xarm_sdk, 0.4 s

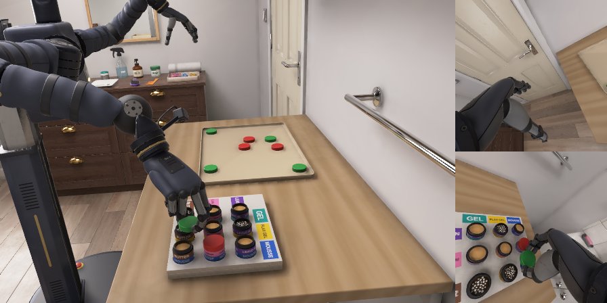R 283 -673 88, 0 1 -100, 52 -85 0, 33, tips 15 22 124, 24 70 125, 6 70 125, -10 42 56, -22 42 51. L 495 269 320, 0 0 -100, -100 0 0, 96, tips 15 12 123, 21 -106 124, 4 -106 125, -13 -107 122, -28 -104 102. Base. Camera 183 -1261 467, 28 88 -38, 95 -32 -6
right.set_servo_cartesian([283.1, -673.0, 87.5, -179.8, -0.3, 31.6])
right.set_gripper_position(294)
right.move_thumb(15.0, 21.8, 124.2)
right.move_index(23.6, 69.9, 125.3)
right.move_middle(6.1, 70.2, 125.0)
right.move_ring(-9.8, 42.4, 55.9)
right.move_little(-21.9, 41.6, 51.0)
left.set_servo_cartesian([495.1, 268.9, 319.6, -180.0, 0.0, -90.0])
left.set_gripper_position(850)
left.move_thumb(15.1, 12.0, 123.1)
left.move_index(21.1, -105.7, 124.2)
left.move_middle(4.0, -106.2, 125.3)
left.move_ring(-12.5, -106.9, 121.5)
left.move_little(-28.1, -104.4, 102.2)
base.move(0.0, 0.0, 0.0)

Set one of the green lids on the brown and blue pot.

right.set_servo_cartesian([261.4, -691.2, 81.5, -180.2, 0.0, 29.6])
right.set_gripper_position(158)
right.move_thumb(16.9, 43.7, 118.2)
right.move_index(22.5, 59.0, 122.3)
right.move_middle(6.1, 60.3, 122.0)
right.move_ring(-9.9, 42.2, 55.7)
right.move_little(-21.5, 41.6, 51.0)
left.set_servo_cartesian([495.2, 268.7, 319.8, -180.0, 0.0, -90.0])
